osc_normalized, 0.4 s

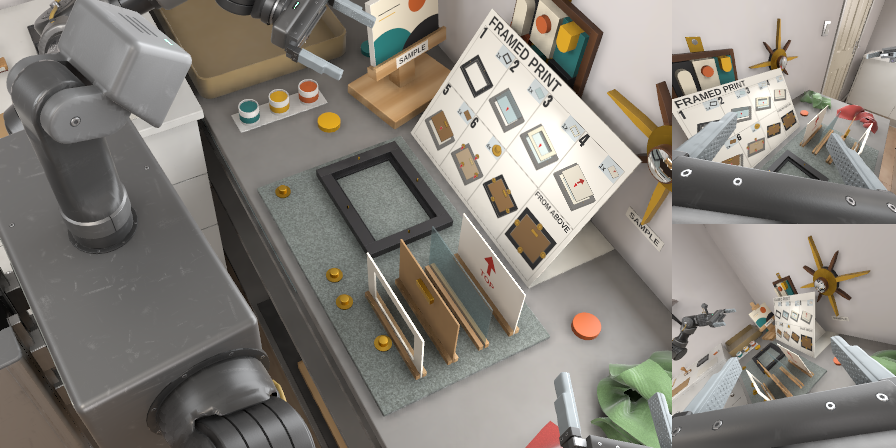R 470 -363 340, 55 82 -14, 77 -57 -27, 110. L 545 311 336, 53 -81 -25, -85 -51 -16, 110. Base. Camera 4 -521 1165, 32 51 -80, 85 -52 0

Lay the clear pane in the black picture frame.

[0.000, 0.000, 0.000, 0.000, 0.000, 0.000, -1.00, -0.041, -0.102, -0.561, 0.226, 0.294, -0.070, -1.00, 0.000, 0.000, 0.000]
